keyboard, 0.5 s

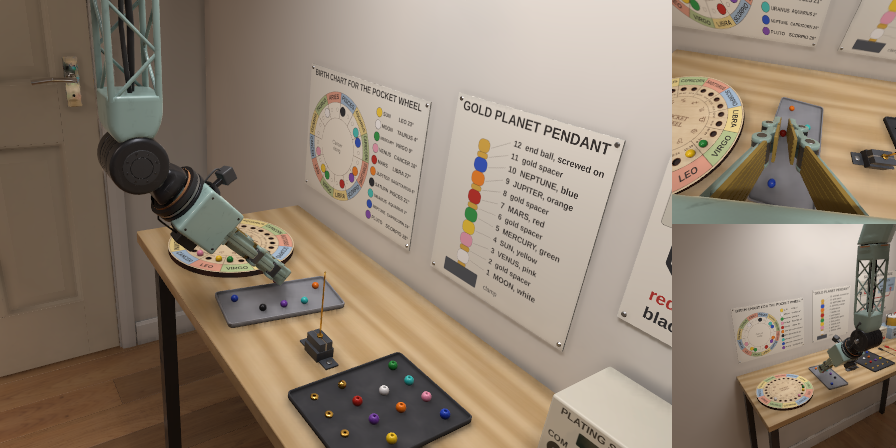R -74 506 909, 59 71 39, 54 0 -84, 12. Base. Camera 564, 3 41 91, 100 -8 0

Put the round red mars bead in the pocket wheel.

> a27 r12 w81 q6 x3
